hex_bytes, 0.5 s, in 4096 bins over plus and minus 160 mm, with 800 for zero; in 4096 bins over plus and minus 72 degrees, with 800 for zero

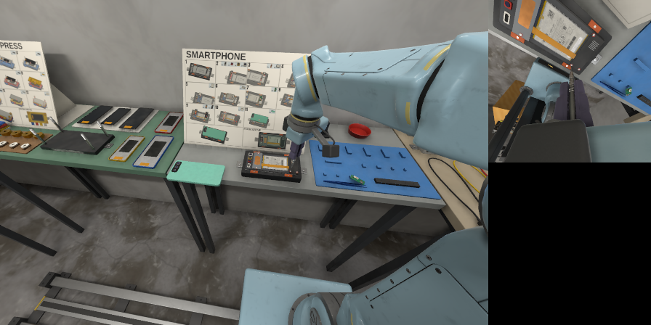R 131 325 347, 0 100 0, 79 0 61, 7. Base. Head 8 46. Camera 427, 0 72 70, 100 0 0

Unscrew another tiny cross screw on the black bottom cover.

8268107FD7F9800DE4FFE800800800800800
